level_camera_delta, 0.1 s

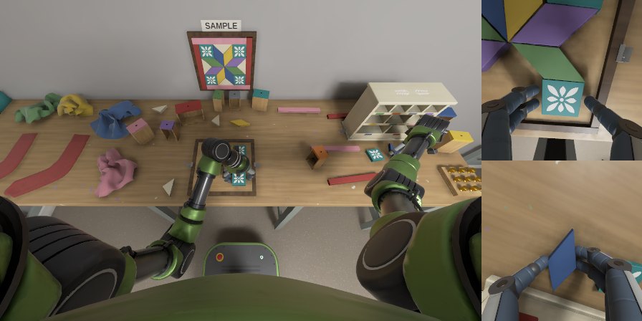R 732 729 461, 1 100 0, -88 1 -48, 37, tips 0 -27 145, 12 26 147, -12 27 146. L -9 721 329, 1 100 0, 100 -1 -1, 68, tips 0 43 145, 12 -42 147, -12 -41 146. Base. Head 0 60. Camera 747, 0 87 50, 100 0 0

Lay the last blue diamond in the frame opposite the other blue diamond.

R500500500500500500485t500510498i500491497m500492498 L500493500500500500501t500500500i500499500m500500500 B500500500 E501500
